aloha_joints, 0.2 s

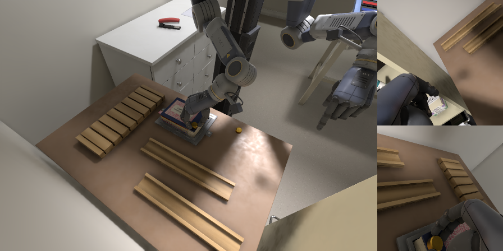R joints -68 47 20 35 -53 -90 106, 421 153 70, 3 -3 -100, 69 -72 5, 19, tips 17 29 125, 24 63 126, 6 63 125, -10 43 56, -22 42 51. L joints -30 -29 97 114 58 -88 -42, 231 471 189, 0 -1 -100, -99 -11 0, 63, tips 15 7 124, 15 -99 126, 6 -44 74, -10 -40 66, -21 -39 59. Torso joints 753. Base. Camera 742 383 571, -48 -38 -79, -64 77 1
[-0.525, -0.500, 1.689, 1.994, 1.011, -1.529, -0.734, 0.65, 0.015, 0.007, 0.124, 0.015, -0.099, 0.126, 0.006, -0.044, 0.074, -0.010, -0.040, 0.066, -0.021, -0.039, 0.059, -1.181, 0.817, 0.350, 0.609, -0.931, -1.571, 1.845, 0.20, 0.017, 0.029, 0.125, 0.024, 0.063, 0.126, 0.006, 0.063, 0.125, -0.010, 0.043, 0.056, -0.022, 0.042, 0.051, 0.753, 0.000, 0.000, 0.000]

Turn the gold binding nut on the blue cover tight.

[-0.523, -0.500, 1.688, 1.996, 1.011, -1.530, -0.734, 0.66, 0.015, 0.006, 0.124, 0.015, -0.100, 0.126, 0.006, -0.044, 0.074, -0.010, -0.040, 0.065, -0.022, -0.039, 0.059, -1.209, 0.656, 0.311, 0.867, -0.873, -1.459, 1.550, 0.24, 0.017, 0.027, 0.125, 0.024, 0.067, 0.126, 0.006, 0.066, 0.125, -0.010, 0.043, 0.056, -0.021, 0.041, 0.052, 0.753, 0.000, 0.000, 0.000]
